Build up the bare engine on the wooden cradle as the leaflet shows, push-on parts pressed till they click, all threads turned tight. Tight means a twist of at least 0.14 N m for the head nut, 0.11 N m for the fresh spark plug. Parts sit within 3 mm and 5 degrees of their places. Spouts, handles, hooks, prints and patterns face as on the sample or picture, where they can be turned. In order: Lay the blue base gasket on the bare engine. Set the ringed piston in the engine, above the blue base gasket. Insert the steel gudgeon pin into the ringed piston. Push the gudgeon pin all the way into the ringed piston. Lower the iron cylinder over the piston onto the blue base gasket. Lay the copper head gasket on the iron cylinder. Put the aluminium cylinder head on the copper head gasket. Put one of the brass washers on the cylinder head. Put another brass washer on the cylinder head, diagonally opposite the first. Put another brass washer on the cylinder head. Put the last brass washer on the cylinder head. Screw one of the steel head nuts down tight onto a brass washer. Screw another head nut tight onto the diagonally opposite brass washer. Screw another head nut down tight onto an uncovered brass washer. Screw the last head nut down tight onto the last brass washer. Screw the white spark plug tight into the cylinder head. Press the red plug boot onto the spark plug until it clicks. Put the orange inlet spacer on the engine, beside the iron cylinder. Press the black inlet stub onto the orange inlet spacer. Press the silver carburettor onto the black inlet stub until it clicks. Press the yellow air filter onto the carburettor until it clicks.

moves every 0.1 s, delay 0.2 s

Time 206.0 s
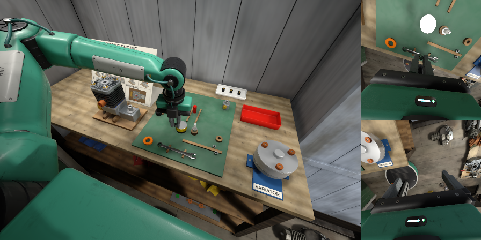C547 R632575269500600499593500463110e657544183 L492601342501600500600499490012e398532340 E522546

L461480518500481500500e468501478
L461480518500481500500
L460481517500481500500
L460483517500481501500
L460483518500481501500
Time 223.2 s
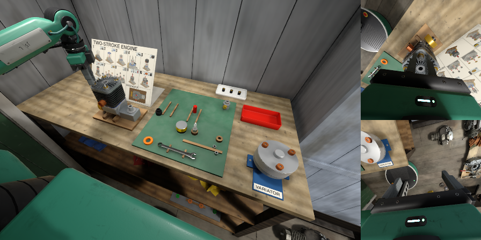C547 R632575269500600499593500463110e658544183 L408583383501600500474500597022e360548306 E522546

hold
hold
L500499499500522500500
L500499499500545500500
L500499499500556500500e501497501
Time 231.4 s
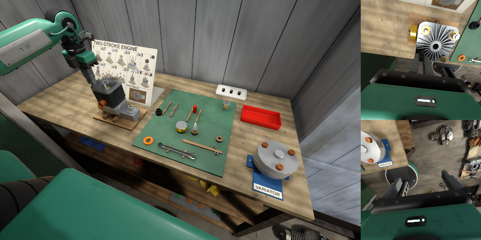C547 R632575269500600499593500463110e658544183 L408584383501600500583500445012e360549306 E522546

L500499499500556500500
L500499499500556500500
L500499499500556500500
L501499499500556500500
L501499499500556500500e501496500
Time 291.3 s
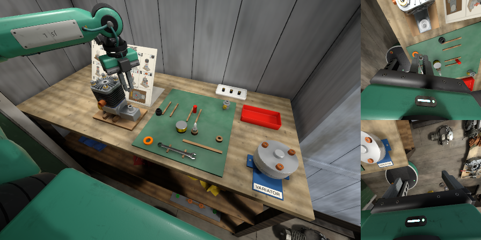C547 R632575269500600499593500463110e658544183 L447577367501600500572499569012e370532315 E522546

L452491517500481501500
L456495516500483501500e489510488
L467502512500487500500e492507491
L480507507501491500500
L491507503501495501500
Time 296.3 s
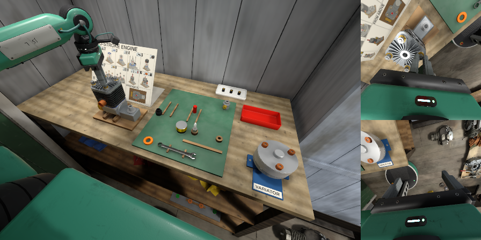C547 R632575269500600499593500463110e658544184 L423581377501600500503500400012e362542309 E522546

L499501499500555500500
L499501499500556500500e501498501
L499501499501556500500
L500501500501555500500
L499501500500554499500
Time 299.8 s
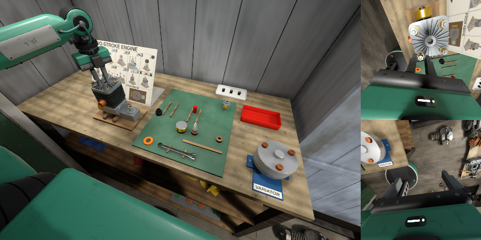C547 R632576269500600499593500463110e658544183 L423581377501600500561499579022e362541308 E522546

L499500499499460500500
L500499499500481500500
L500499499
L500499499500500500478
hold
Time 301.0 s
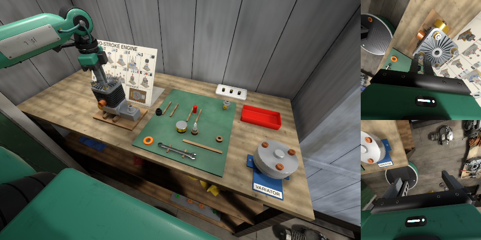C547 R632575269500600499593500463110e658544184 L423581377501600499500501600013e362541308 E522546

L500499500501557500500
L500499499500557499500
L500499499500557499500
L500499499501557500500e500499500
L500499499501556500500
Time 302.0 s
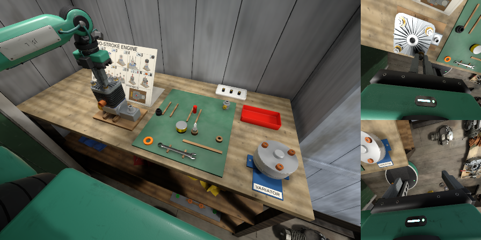C547 R632575269500600499593500463110e658544183 L423581377501600500590499457012e362542308 E522546

L500500499500557499500
L500500499500556500500e501498501
L500500500500556500500
L500500500500556499500
L500500500500556499500
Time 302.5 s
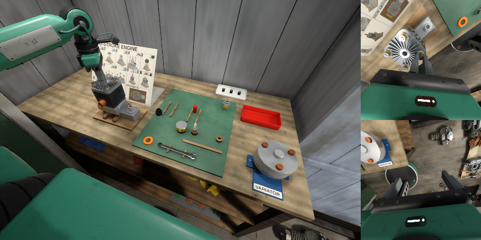C547 R632575269500600499593500463110e658544184 L423581377501600500512500401012e362542309 E522546

L500500500501556499500e500499500
L500500500501556500500
L500500500501557500500
L500500500501557499500
L500500500501556499500
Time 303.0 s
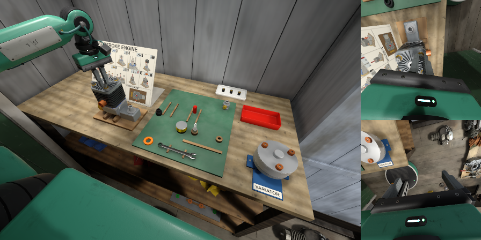C547 R632576269500600499593500463110e658544184 L423582377501600500422501437012e362543309 E522546

L500500500501556499500e501499501
L500500500501556500500
L500500500501553500510
L500500500501534499500
hold
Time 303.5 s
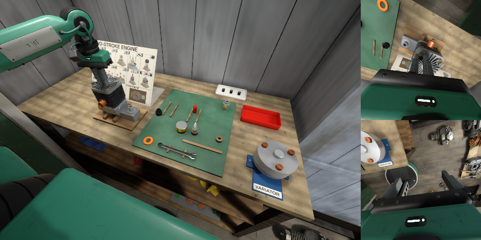C547 R632576269500600499593500463110e658544184 L423582377501600500405501531018e362543309 E522546

L500498499500502500500
L500498498500497500500
L500499499500478500500
L500500499500457500500e501496500
L500499499500446500500
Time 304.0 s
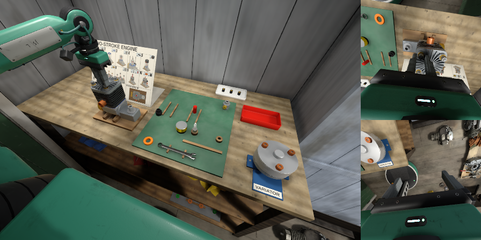C547 R632576269500600499593500463110e658544183 L423582377502600500405502531022e362544309 E522546

L500498499500444500500
L499499499499444500500
L499500499499444500500e501497501
L500499499500443500500
L500499499500443501500
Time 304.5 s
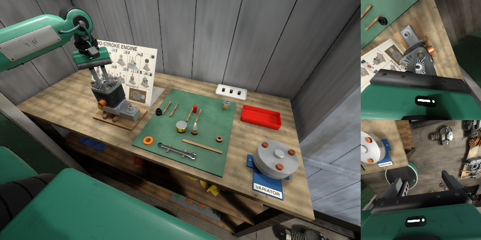C547 R632575269500600499593500463110e658544183 L423581377502600499422501437022e362543308 E522546

L499500498500444500500
L500499499500444500500e501498501
L500499499500444500500
L500498499499444500500
L499500499499444500500e501496500
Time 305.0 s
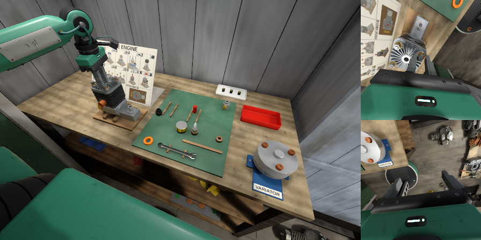C547 R632576269500600499593500463110e658544183 L423582377501600500502500400022e362543308 E522546

L499499499500444500500
L500498499500444501500
L500499498500444500500
L500500499500444500500
L500500499500444500500e501497501
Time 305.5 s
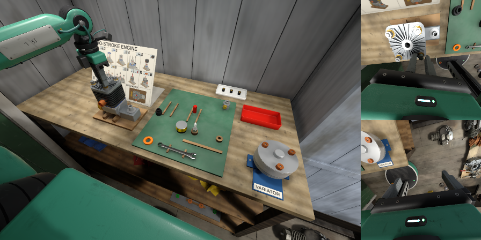C547 R632575269500600499593500463110e658544183 L423581377501600500590499456022e362542308 E522546

L500499499499444500500
L500498499500443500500
L499499499500443500500
L499499499499444500500e501495500
L500499499499444500500
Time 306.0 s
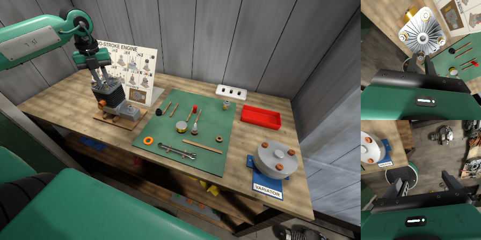C547 R632576269500600499593500463110e658544183 L423581377502600500585498553022e362542308 E522546

L500499499500444501500
L500500499500444501500
L500499499500448500500
L500499499500466500500
hold
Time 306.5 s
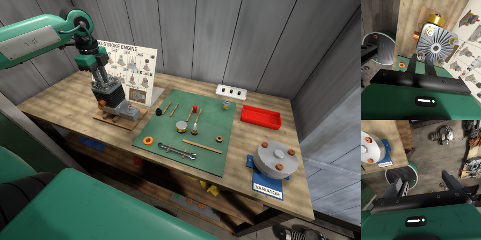C547 R632575269500600499593500463110e658544183 L423581377501600500511500599022e362541308 E522546

L499499499500498500500
L499499499500500500478
hold
hold
hold
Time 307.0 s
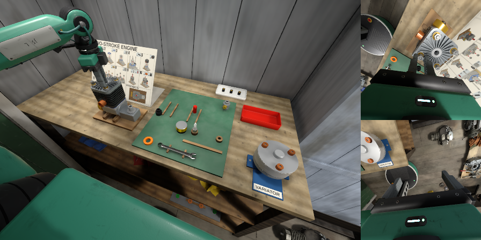C547 R632575269500600499593500463110e658544183 L423581377501600500490500600013e362541308 E522546

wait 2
L500499500500522499500e501496500
L500499500500545499500
L500499500501556500500
L500499499501556500500
L500499499501557500500e500499500
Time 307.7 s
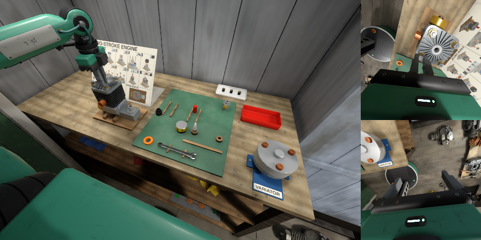C547 R632575269500600499593500463110e658544184 L423581377502600499520500598012e362541308 E522546

L500499499501557499500
L500499499501556499500
L500499499501556499500
L500499499501556499500e501499501
L500499499500556499500
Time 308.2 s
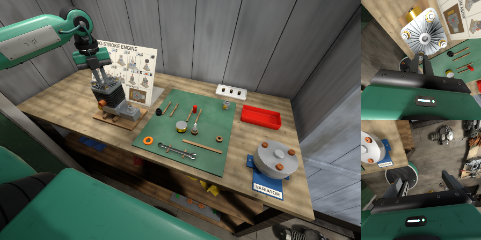C547 R632575269500600499593500463110e658544183 L423581377501600500594499535012e362541308 E522546

L500499499501556499500
L500499499501556499500
L500499499500556500500e501498501
L500499499500556500500
L500499499500556499500
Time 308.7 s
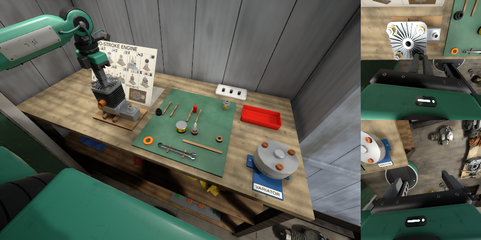C547 R632575269500600499593500463110e658544183 L423581377501600500580499440012e362542308 E522546

L499499499500557499500
L499499499501557499500e500499500
L499499500501556500500
L499499500501556500500
L499499500501556500500
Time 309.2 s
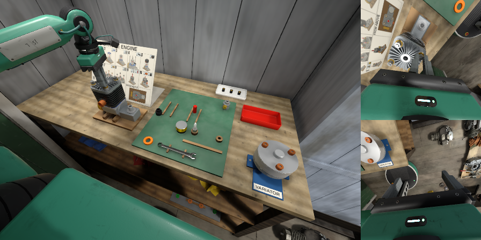C547 R632576269500600499593500463110e658544183 L423582377502600500481500402012e362542308 E522546

L500499500501556500500
L500499500501556500500e501499501
L500499500501556499500
L500499500501556499500
L500499500501556499500e501498501
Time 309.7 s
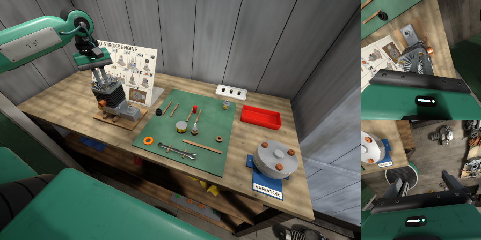C547 R632575269500600499593500463110e658544184 L423582377501600500407501463012e362543309 E522546

L500499500501553500510
L500499500501534500500
L500500499500510500500
L500499499500480499500
L500499499500457500500
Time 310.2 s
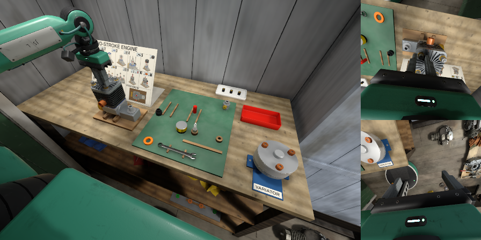C547 R632576269500600499593500463110e658544183 L423582377501600500408501540022e362543309 E522546

L499499499500446500500e501496500
L500499499500444500500
L500499499500444500500
L500500498499444500500
L499499499499443500500
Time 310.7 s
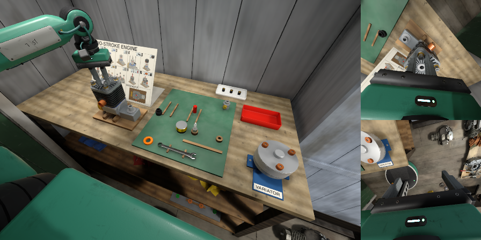C547 R632575269500600499593500463110e658544183 L423581377501600500407501463022e362542308 E522546

L499499499500443500500e501498501
L500499499500444500500
L500499499500444500500
L500499499500444500500
L499499499500444500500e501495500
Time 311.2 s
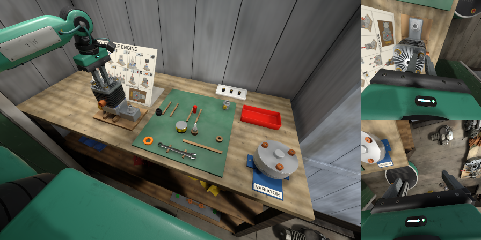C547 R632575269500600499593500463110e658544183 L423582377502600500482500402022e362543308 E522546

L499499499499444500500
L500499499499444500500
L500500498500444501500
L500499499500444501500
L500499499500444500500
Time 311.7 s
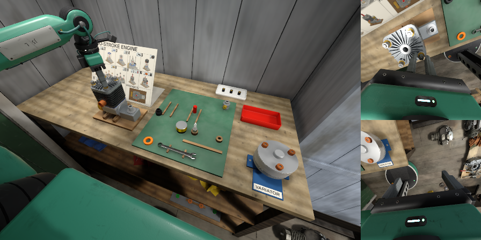C547 R632575269500600499593500463110e658544183 L423582377502600500573498432022e362542308 E522546

L500499499500444500500e501495500
L499499499500444500500
L500498499500443500500
L500500498499443500500
L500500499499444500500
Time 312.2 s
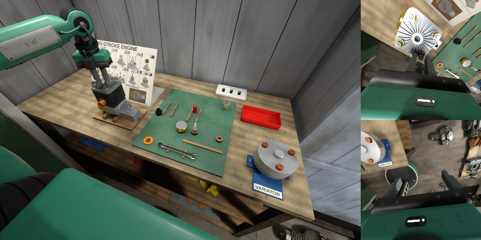C547 R632575269500600499593500463110e658544183 L423581377502600500597498525022e362542308 E522546

L499499499500444500500e501495500
L499499499500444501500
L500498499500444500500
L500499499499448500500
L500499499500466500500
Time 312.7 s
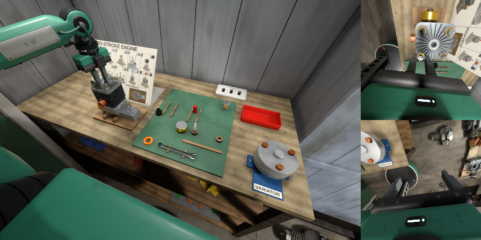C547 R632575269500600499593500463110e658544183 L423582377501600500530500595022e362541308 E522546

L500499499500486500500
hold
L500499499500500500478
hold
hold
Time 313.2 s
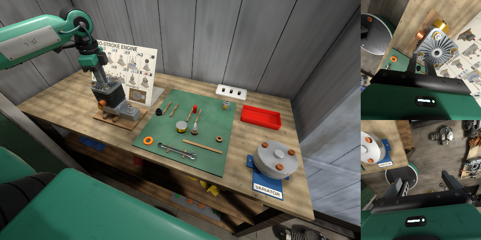C547 R632575269500600499593500463110e658544183 L423582377502600500490500599022e362541308 E522546

hold
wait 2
L500500499500523500500
L500500499500545500500
L500500500501556500500e501498501
L500500500501556499500
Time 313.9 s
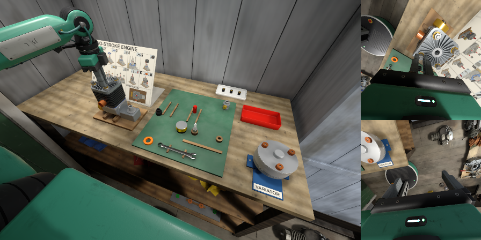C547 R632575269500600499593500463110e658544184 L423582377501600500511500599012e362542308 E522546

L500500500501556499500
L500500500501556500500
L500500500501557500500e500500500
L500500500501557499500
L500500500501557499500
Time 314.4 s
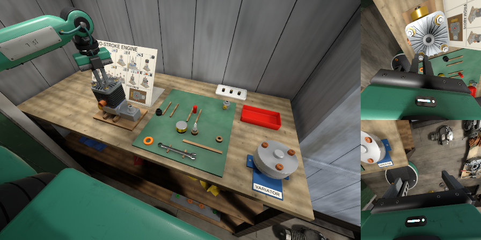C547 R632576269500600499593500463110e658544184 L423582377501600499589499545012e362542309 E522546

L500500500501556499500e501499501
L500500500501556499500
L500500500501556499500
L500500500501557499500
L500500500500557499500e500499500
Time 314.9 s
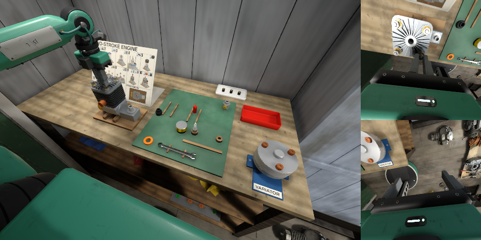C547 R632575269500600499593500463110e658544184 L423582377501600500586499448012e362542309 E522546

L500500500500557499500
L500500500501556499500
L500500500501556499500
L500500500500556499500e500499500
L500500500500557499500
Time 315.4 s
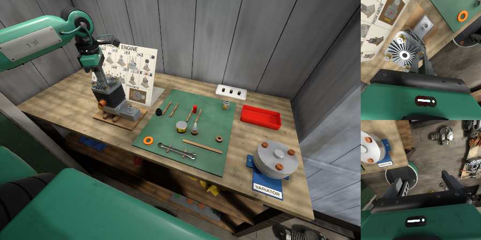C547 R632576269500600499593500463110e658544184 L423582377501600500502500400012e362543309 E522546

L500500500501557499500
L500500500501556499500
L500500499501556500500e501499501
L500500499501557500500
L500500499501557499500
